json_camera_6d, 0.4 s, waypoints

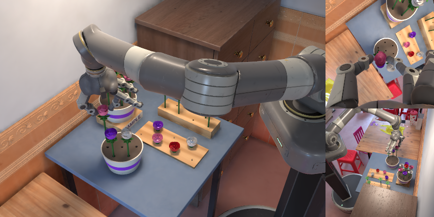R -197 -2 1187, -3 62 79, 93 -26 24, 34, tips 0 -29 176, 30 121 160, 0 28 178, -30 117 163. Base. Camera 1827, 0 -76 -65
{"arm": {"position": [-0.197, -0.002, 1.187], "rotation": [-0.357, -0.741, 0.569, 0.934, -0.262, 0.245], "gripper": 0.034, "thumb": [0.000, -0.029, 0.176], "index": [0.030, 0.121, 0.160], "middle": [0.000, 0.028, 0.178], "ring": [-0.030, 0.117, 0.163]}, "base": [0.000, 0.000, 0.000]}

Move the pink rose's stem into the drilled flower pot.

{"arm": {"position": [-0.199, 0.006, 1.202], "rotation": [-0.360, -0.732, 0.578, 0.933, -0.274, 0.234], "gripper": 0.031, "thumb": [0.000, -0.028, 0.175], "index": [0.030, 0.121, 0.160], "middle": [0.000, 0.027, 0.178], "ring": [-0.030, 0.122, 0.159]}, "base": [0.000, 0.000, 0.000]}
